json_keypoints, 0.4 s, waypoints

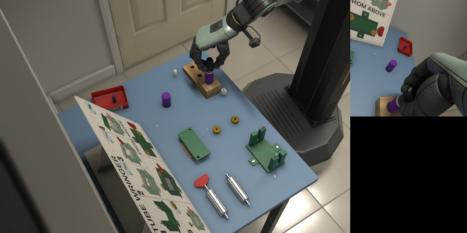R 541 150 128, 0 1 -100, 91 -42 0, 19, tips 19 36 148, 31 73 150, 7 74 149, -13 52 67. Base. Camera 900 868 1036, -17 -53 -83, -93 37 -4
{"arm": {"points": [541.0, 148.8, 247.9, 523.4, 157.7, 128.0, 558.4, 141.5, 127.9], "thumb": [18.6, 36.0, 148.0], "index": [30.8, 72.7, 149.5], "middle": [7.2, 74.5, 149.0], "ring": [-13.4, 52.3, 66.7]}, "base": [0.0, 0.0, 0.000]}

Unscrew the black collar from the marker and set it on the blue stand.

{"arm": {"points": [540.6, 149.7, 248.7, 532.0, 158.3, 128.7, 548.5, 140.8, 128.7], "thumb": [19.4, 59.1, 140.0], "index": [28.8, 64.9, 146.8], "middle": [7.7, 62.3, 144.1], "ring": [-13.3, 51.8, 67.1]}}
